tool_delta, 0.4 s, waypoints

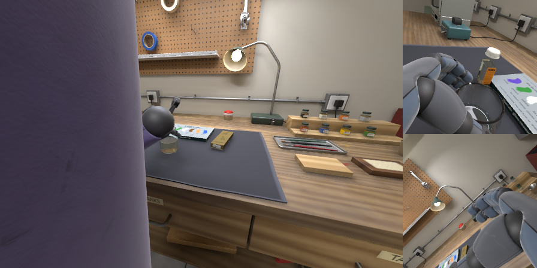R 316 -127 -46, -72 8 69, 70 3 72, 83, tips 17 -11 104, 26 92 107, 7 92 107. L -131 178 471, 30 60 74, 93 1 -38, 81, tips 17 8 105, 26 -89 107, 7 -89 107. Head 60 21. Camera 258, 0 37 93, 100 0 0

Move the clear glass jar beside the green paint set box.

R500500500500500500500 L492500506500500500501t500500500i500500500m500500500
